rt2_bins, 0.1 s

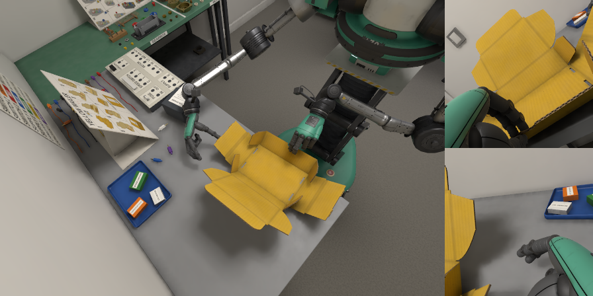R 624 -239 859, -11 79 -60, 99 10 -5, 96, tips 15 -8 124, 24 102 125, 6 102 125, -10 40 66, -21 39 59. L 405 -4 842, 42 8 -90, -89 -14 -43, 0, tips 15 -47 122, 22 -60 125, 5 -61 124, -10 -43 57, -21 -41 52. Base. Camera 802 144 1559, -26 -42 -87, -72 69 -12

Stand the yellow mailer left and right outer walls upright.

0 128 128 128 128 128 128 2 128 128 128 128 128 128 128 128 128 128 128 128 128 128 128 130 128 130 129 126 127 255 127 133 131 128 125 129 128 126 129 128 128 128 128 128 128 128 128 128
